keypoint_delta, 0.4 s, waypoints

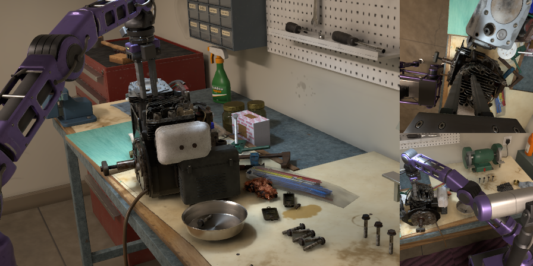R -162 403 1531, 2 100 6, 86 -5 50, 21. Camera 663, -2 32 95, 100 7 0

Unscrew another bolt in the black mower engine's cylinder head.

R501499500516499517485502482
